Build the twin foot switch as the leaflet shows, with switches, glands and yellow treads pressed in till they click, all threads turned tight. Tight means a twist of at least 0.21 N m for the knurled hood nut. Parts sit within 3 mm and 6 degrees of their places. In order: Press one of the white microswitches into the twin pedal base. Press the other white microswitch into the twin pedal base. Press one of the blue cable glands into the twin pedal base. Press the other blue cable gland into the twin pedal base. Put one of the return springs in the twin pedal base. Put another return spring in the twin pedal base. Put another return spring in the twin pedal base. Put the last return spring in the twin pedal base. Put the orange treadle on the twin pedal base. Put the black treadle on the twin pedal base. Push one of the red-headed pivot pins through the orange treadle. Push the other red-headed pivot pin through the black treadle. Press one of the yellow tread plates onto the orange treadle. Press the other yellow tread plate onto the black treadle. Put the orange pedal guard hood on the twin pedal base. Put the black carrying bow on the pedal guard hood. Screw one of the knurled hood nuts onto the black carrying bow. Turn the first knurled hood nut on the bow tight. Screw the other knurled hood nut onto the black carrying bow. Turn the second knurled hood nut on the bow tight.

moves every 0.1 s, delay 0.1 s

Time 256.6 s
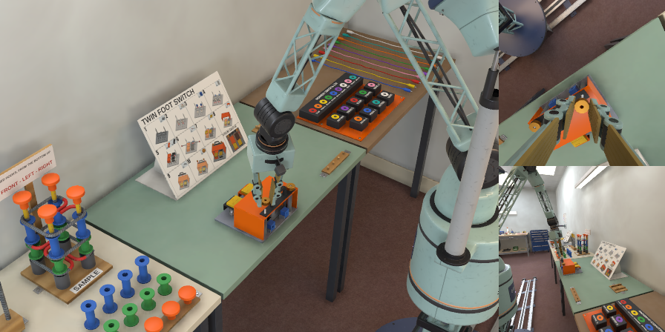C536 R521822646496598520402500478028e578634631

hold
R500502500
hold
hold
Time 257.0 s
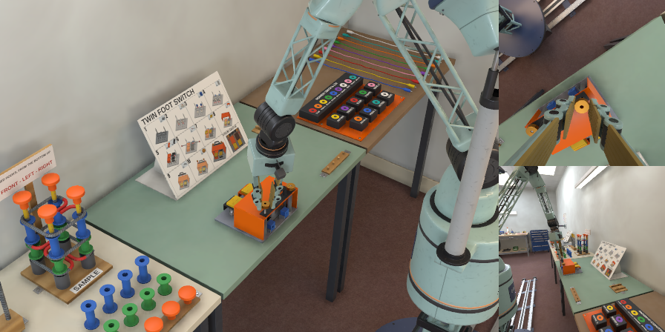C536 R521824647496598520402500478028e576635631

R501501500
R501504500
R500507500
R500508500
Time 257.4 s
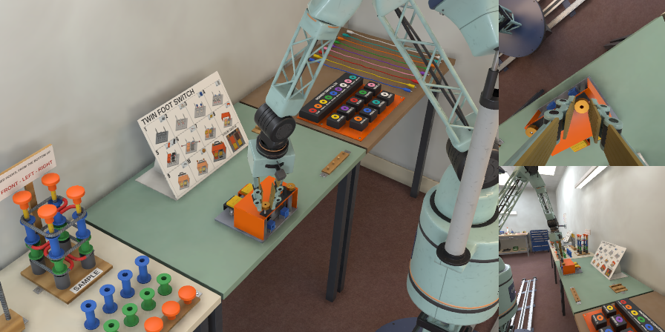C536 R521826647496598520402500478028e575636631

R500507500
R500505500
R500504500
R500503500
